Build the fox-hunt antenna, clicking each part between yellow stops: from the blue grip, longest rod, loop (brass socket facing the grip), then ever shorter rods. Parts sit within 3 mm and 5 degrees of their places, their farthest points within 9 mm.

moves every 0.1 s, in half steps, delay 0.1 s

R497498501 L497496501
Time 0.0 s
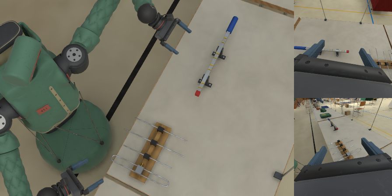C566 R417879338577528557563482424110e316974293 L515864480574558465449513415110e437886607

L496500495
L494504487
L489514468501500503500
L485524447500498504495
L481536426500498504500
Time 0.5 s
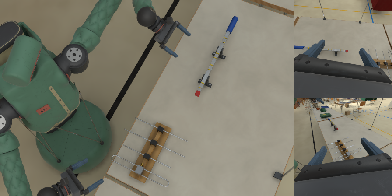C566 R417879338577528557563483424110e316973293 L514868474573559465449512415109e444886604

L475542416500498504485
L469546410500498507500
L465546410500498507483
L460550410499498506500
L459550411499498506484
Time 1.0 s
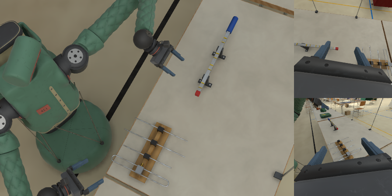C566 R418879337577528558563483424110e316973293 L506881450570563466450509414077e469893585

L455550414500498507500
L452550416500498507489
L449550417500496507500e591564372
L447550420499496506496e575558372
L444548421499498506500
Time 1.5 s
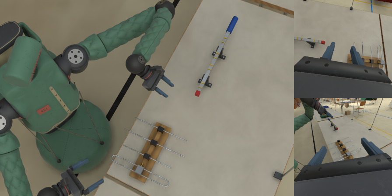C566 R418879338577528558563483424110e317973293 L494895428567567468452506412046e494910554

L442552420500498507500e555542377
L441552422500498507500e543510391
L443552423500498507500e535490405
L443556423499498506500e529478410
L447558425499498506500e525482413
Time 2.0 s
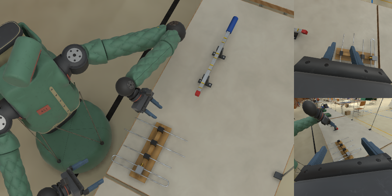C566 R417879338577528558563483424110e317973293 L482908409563571469453503412046e504913530

L452564428499498509500e520488414
L459570435e516510421
L468574444499500506500
L479574457
L488564472499500502500
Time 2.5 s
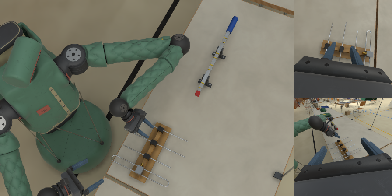C566 R418879337577528558563483424110e317973293 L471929391560574470455500411046e509915508

L496548486
L501528494
L499514497
L498504499
hold
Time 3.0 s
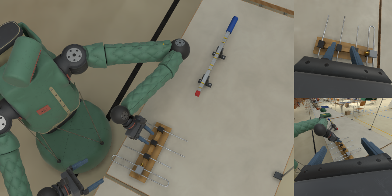C566 R417879338577528558563483424110e317973293 L471937389560574470455500411046e508920507

hold
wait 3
L496492500
hold
hold
hold
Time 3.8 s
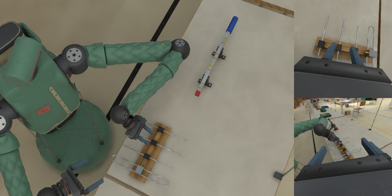C566 R417879338577528558563483424110e317973293 L471937389560574470455500411046e508919507

L502502501
L510512503
L516526505500498500500
L515544502
L510556499
L505556499
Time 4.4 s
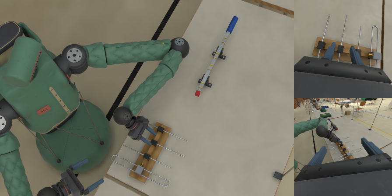C566 R417879338577528558563483424110e317973293 L475944389560574470456500410046e507923511

L501548498
L500534500
L498516499500500500460
L498504499500500500460
L498498499500500500460
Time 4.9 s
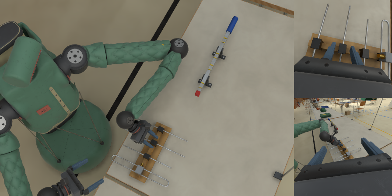C566 R417879338577528558563483424110e317973293 L476954389560574470456500410046e506927512

L497498501500500500463
hold
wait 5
L497494501
L497486501
L499470502
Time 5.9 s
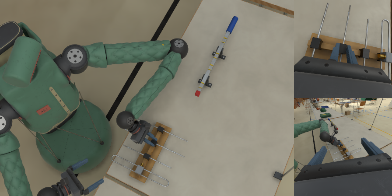C566 R418879338577528558563483424110e317973293 L476954389560574470456500410023e507927513

L499448502
L504428509
L512414519
L523410536
L536418553
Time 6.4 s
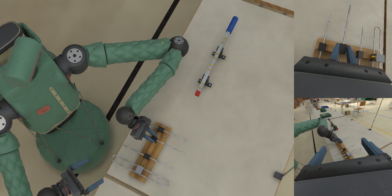C566 R418879337577528558563483424110e317973293 L478938392560574470455500410023e507919517

L546434568
L553454580
L558472587
L562484589
L560492588
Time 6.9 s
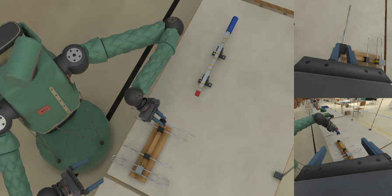C566 R417879338577528558563483424110e317973293 L492926412560575470455500410023e497911548

R497498498 L562494589
L562496592
L561496591
L561496594
L561496591
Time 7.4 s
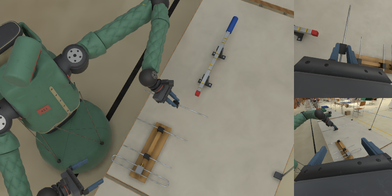C566 R417879338577528558563483424110e316973293 L508925436560575470455500410023e476900579

L561496591500502500500
L559498590
L562496592
L562496592
L562496592
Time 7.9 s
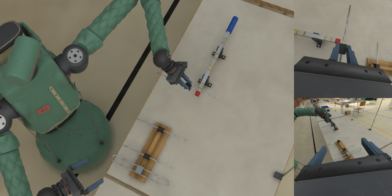C566 R417879338577528558563483424110e316973293 L525925460559575469455499411023e453890598

L559496590
L562496592
L562496592
L561496591
L561496594
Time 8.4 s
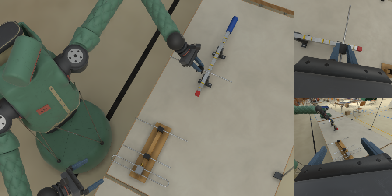C566 R417879338577528558563483424110e316973293 L542926484559575469455499411023e438883607

L562496592
L562496592
L561496591
L559496590
L561498591
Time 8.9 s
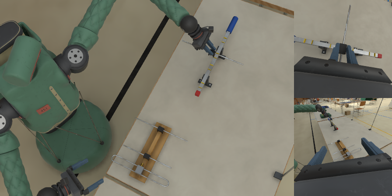C566 R417879338577528558563483424110e316974293 L558926508559575469454499411023e431880609

L561502591
L554510582
L547520574
L537524556
L521526535
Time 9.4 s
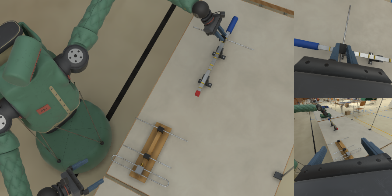C566 R417879338577528558563483424110e316974293 L573930529559575469455499411023e431881610

L511520518
L501512505
L497504501
hold
hold
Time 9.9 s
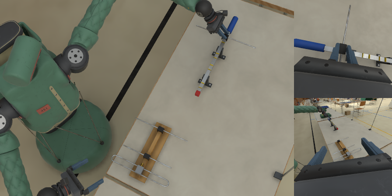C566 R417879337577528558563483424110e316974293 L576934533559575470455500411023e432881609

hold
L496504502501500498500
L494512503
L495516501
L497516501
L497514501
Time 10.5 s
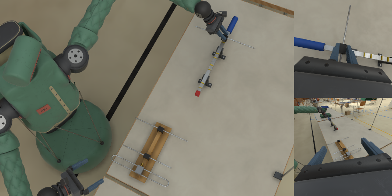C566 R417879338577528558563483424110e316974293 L575938533560574470455500411023e432881609

L497514501
L497512501
L498514499
L497516501
L496522500
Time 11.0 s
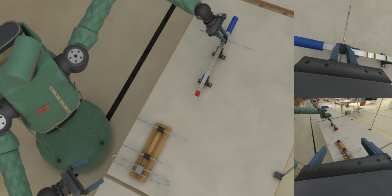C566 R417879337577528558563483424110e316974293 L575941533560574470455500411023e432881609

L497528501e515510495
L498530499e517514494
L498530499
hold
hold
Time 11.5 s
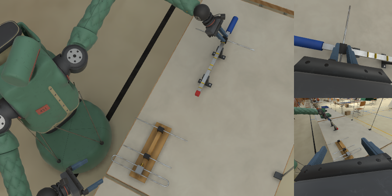C566 R417879337577528558563483424110e317974294 L575942533562572469455500411023e432882610

L498516499
L498506499
L497500501
L497494501
L497492501
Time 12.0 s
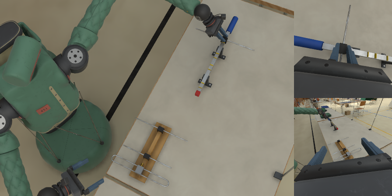C566 R418879338577528558563483424110e317974293 L575942533560574469455500411023e432882610

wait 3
L497490501
hold
hold
L497492501500500500522
hold
L497494501
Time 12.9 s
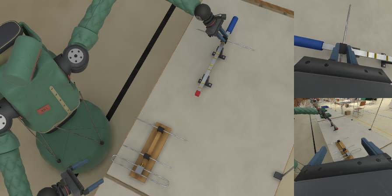C566 R417879338577528558563483424110e316974293 L575942533560574469455500411031e432882610

hold
hold
hold
hold
hold
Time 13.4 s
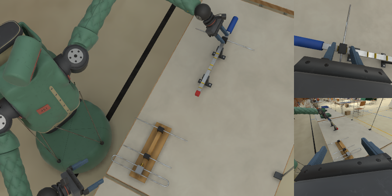C566 R417879338577528558563483424110e316974293 L575942533560574470455500411045e432882609

hold
L496486500
L492474498
L482456487
L469446473
L455442450e496490500
L443454432e498492499
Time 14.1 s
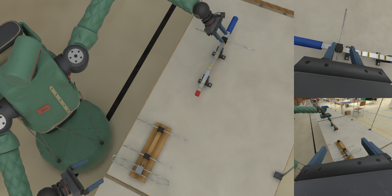C566 R417879338577528558563483424110e316974293 L571933529560574470455500411045e429879610

L437468417e505492496
L436482412500500500504e514494492
L433490408e519498490
L432496407500500500504e526500487
L433498408e531506486
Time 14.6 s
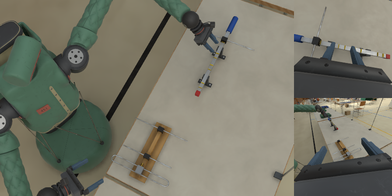C566 R417879337577528558563483424110e316973293 L555928507560574470455500411053e430877609

L433500408500500500505
L433498408
L433498408499500502505
L433498405
L433498408500500500505
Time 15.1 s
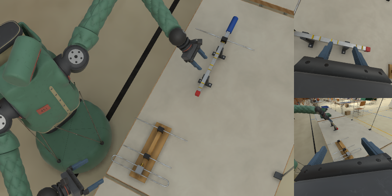C566 R417879337577528558563483424110e316973293 L538928483560575470455500411063e439879605

L433498408e569532466
L433498408500500500505e577542459
L435498409
L435500409500502500503
L433500408
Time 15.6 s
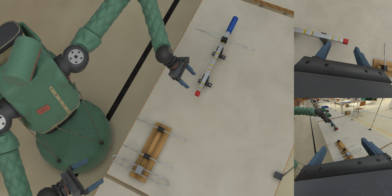C566 R418879338577528558563483424110e316973293 L521928458560574471455501410076e458888595

L433498408
L434498406
L434498406
L433498408
L432498410500498500503
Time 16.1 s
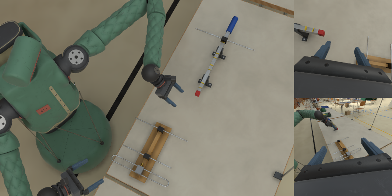C566 R418879337577528558563483424110e316973293 L504929434560574470455501411076e482904572

L435498409e588570364
L434500406
L435498409
L432498407
L433498408
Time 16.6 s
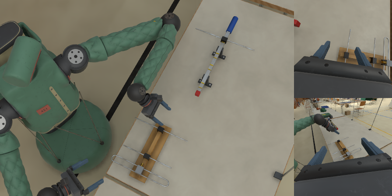C566 R417879337577528558563483424110e316973293 L488929409560574471456500410079e502921533

L434500411e539522354
L433498408e533480360
L433496408e527450366
L434498411e519438372
L433502408e512426373
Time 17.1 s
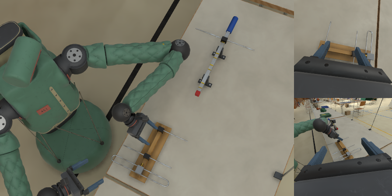C566 R417879337577528558563483424110e317973293 L471930385560574471456501410079e510915496

Re501502503 L438506408499500502500e502418381
L438512411e495412386
L449522421e488424401
L460528433e487442419
L477532456e492478449
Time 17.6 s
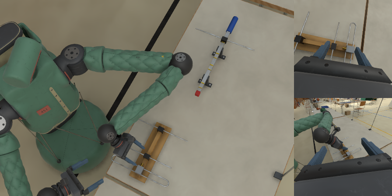C566 R417879337577528558563483424110e317973293 L457934362560574471456500410079e508894468

L488530477e497508473
L498520492e501514491
L501510498
hold
hold
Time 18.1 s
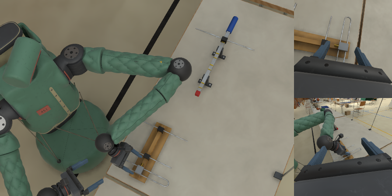C566 R417879337577528558563483424110e317973293 L455940357560575471456500410079e508894464

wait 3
L499498502
hold
L499498502
hold
hold
L502502501
L505512499
L511526497
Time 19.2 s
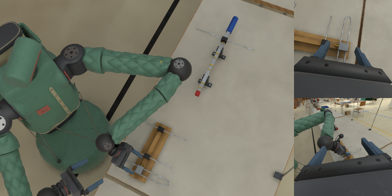C566 R417879337577528558563483424110e317973293 L455942357560575471456500410079e508895465

L513538494498502499500
L513544494
L509544496
L505536499
L503522499
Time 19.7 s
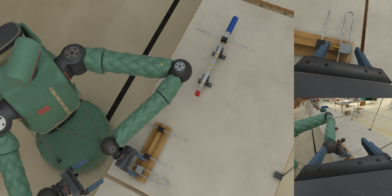C566 R417879337577528558563483424110e317973293 L459953355560574470455500411079e509902466

L499510502500500500460
L497502501500500500460
L497498501500500500460
L497496501500500500460
L499496502500500500490
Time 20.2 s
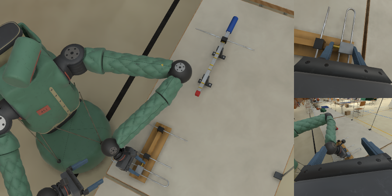C566 R417879337577528558563483424110e317973293 L459955355560574470455500411056e509903466

L500496500500500500490
L500496500500500500490
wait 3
L497498501
hold
hold
L499496502
L499490502
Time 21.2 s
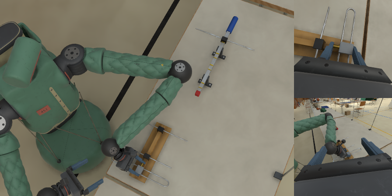C566 R417879337577528558563483424110e317973293 L459955355560574470455500411056e509903466

L499480502
L498458503
L502436508
L510416519
L520412533
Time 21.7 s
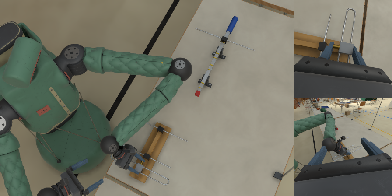C566 R417879337577528558563483424110e317973293 L460943357560574470455500411056e509898469

L533418551
L542432566
L551454579
L558468587
L562482589
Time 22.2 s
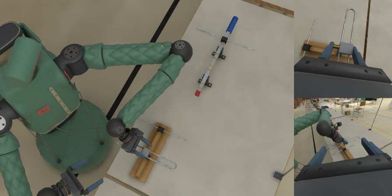C566 R417879337577528558563483424110e317973293 L472928375559575470455500411056e510893495

L562490592
L561496594
L559496593
L559496590
L559498590
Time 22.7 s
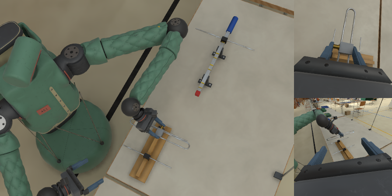C566 R417879338577528558563483424110e317973293 L488927399559575470455500411056e504898531

L558498592
L559496593
L561496594
L561496591
L559496590
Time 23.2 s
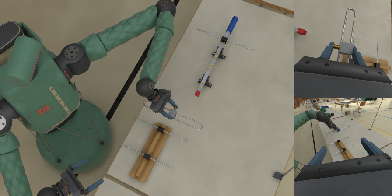C566 R417879338577528557563483424110e316973293 L504927423559575470455500411056e488902563

L561496591499500497500
L559496593
L559496593
L559496590500500500500
L561496591
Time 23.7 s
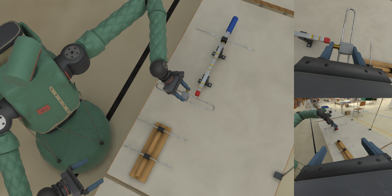C566 R417879338577528558563483424110e316973293 L521927447560574469455500411056e468903587

L561496594
L559496593
L559496590
L561496591
L559496593
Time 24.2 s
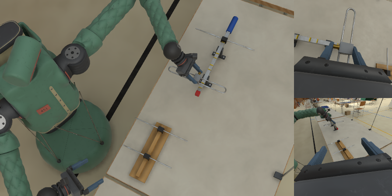C566 R417879338577528558563483424110e316973293 L537927471560574469455500411056e450902601

L559496593
L559496593
L561498594
L559502593
L557508589
